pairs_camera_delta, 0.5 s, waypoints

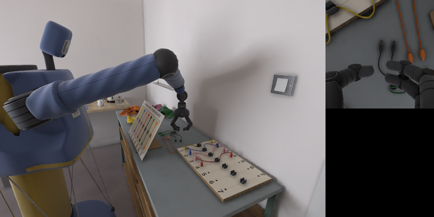R 139 162 1147, 2 96 29, -99 -3 15, 22, tips 0 -23 159, 15 21 160, -15 22 160. Base. Camera 566, -1 -96 -29

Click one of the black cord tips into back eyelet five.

position x=-1 y=+15 z=+7 rotation rx=+0.0 ry=-0.5 rz=-0.1 grip=-1 thumb thumb_x=+0 thumb_y=+0 thumb_z=+0 index index_x=+0 index_y=+0 index_z=-1 middle middle_x=+0 middle_y=+0 middle_z=+0
